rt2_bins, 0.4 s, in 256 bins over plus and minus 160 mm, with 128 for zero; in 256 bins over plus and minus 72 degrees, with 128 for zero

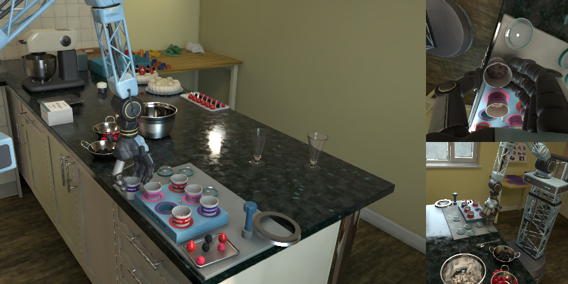R 584 -54 76, 3 0 -100, 100 4 3, 53, tips 0 -38 176, 30 36 178, 0 38 178, -30 36 178. Camera -228 -998 782, 73 55 -41, 61 -79 5

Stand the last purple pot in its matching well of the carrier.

0 128 128 136 128 128 128 192 128 133 127 128 127 127 128 128 127 128 127 127
